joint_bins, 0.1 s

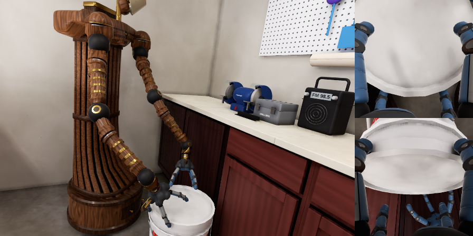R joints 57 35 -80 43 -92 53 36, 657 -329 485, 24 56 -79, -44 79 43, 195, tips 0 -112 178, 111 -1 178, 0 109 179, -109 0 179. L joints -45 51 121 42 -33 -50 16, 669 -93 479, 17 -53 -83, -50 -77 39, 195, tips 0 110 179, 110 0 179, 0 -112 178, -111 -1 178. Torso joints 347. Camera 990 -1305 1207, -32 93 -21, 93 34 11

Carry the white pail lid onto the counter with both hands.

131 128 125 134 124 127 134 248 128 128 128 128 128 128 128 128 128 128 128 128 128 128 128 128 129 127 127 249 128 128 128 128 128 128 128 128 128 128 128 128 128
